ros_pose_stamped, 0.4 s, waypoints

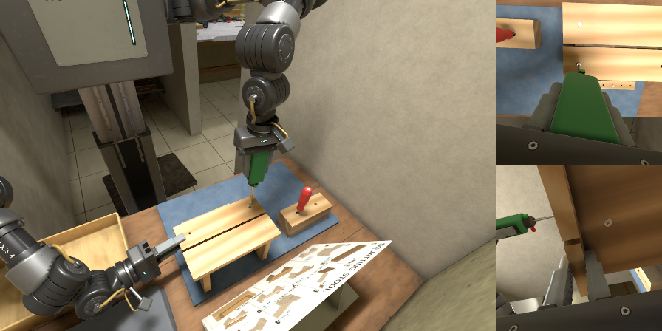R 521 -7 145, -7 100 0, 1 0 -100, 16. L 535 210 317, 2 0 -100, -28 -96 0, 42. Base. Camera 850 -86 723, -56 48 -68, 58 81 9
right_pose: {position: {x: 0.5206, y: -0.0070, z: 0.1446}, orientation: {x: -0.706, y: -0.026, z: 0.021, w: 0.707}}
right_gripper: {position: 0.0156}
left_pose: {position: {x: 0.5354, y: 0.2095, z: 0.3171}, orientation: {x: -0.990, y: 0.141, z: -0.010, w: 0.001}}
left_gripper: {position: 0.0418}
base: {forward: 0.0000, left: 0.0000, turn_left: 0.000}

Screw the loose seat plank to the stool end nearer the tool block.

right_pose: {position: {x: 0.5234, y: -0.0058, z: 0.1438}, orientation: {x: -0.707, y: -0.025, z: 0.023, w: 0.707}}
right_gripper: {position: 0.0006}
left_pose: {position: {x: 0.5372, y: 0.2118, z: 0.3000}, orientation: {x: -0.990, y: 0.142, z: -0.008, w: -0.001}}
left_gripper: {position: 0.0320}
